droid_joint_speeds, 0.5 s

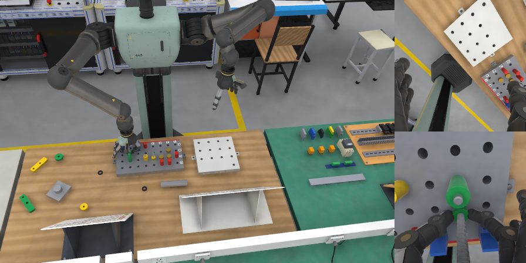R joints 97 26 -126 109 -59 -4 -100, 450 -143 55, -1 -2 -100, 0 -100 2, 15, tips 0 -17 143, 23 81 144, 0 16 146, -23 78 145. L joints 153 58 -134 127 -83 30 -76, 405 329 354, 0 0 -100, 72 -69 0, 126, tips 0 76 145, 23 -74 147, 0 -74 147, -23 -74 147. Torso joints 783. Base. Camera 1440 21 1379, -63 12 -77, 13 99 4

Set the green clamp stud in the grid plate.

[0.03, 0.01, 0.01, 0.02, -0.02, 0.02, 0.01, 1.00, 0.000, 0.000, 0.000, 0.000, 0.000, 0.000, 0.000, 0.000, 0.000, 0.000, 0.000, 0.000, 0.00, 0.00, 0.00, 0.00, 0.00, 0.00, 0.00, 0.00, 0.000, 0.000, 0.000, 0.000, 0.000, 0.000, 0.000, 0.000, 0.000, 0.000, 0.000, 0.000, 0.000, 0.000, 0.000, 0.000]
